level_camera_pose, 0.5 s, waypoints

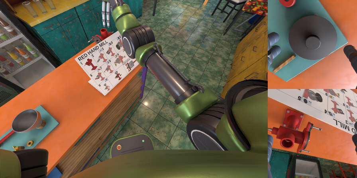R -140 322 667, -7 99 -11, -13 -11 -99, 126, tips 0 -75 146, 12 74 147, -12 74 147. L -869 612 -352, 0 100 2, 15 2 -99, 104, tips 0 61 145, 12 -60 147, -12 -60 147. Base. Camera 673, 0 86 50, 100 0 0
R465581417493599489487489401126t500500500i500500500m500500500 L283653162500600502515502401104t500500500i500500500m500500500 B500500500

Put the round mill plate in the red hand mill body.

L283657162500600502515502401104t500500501
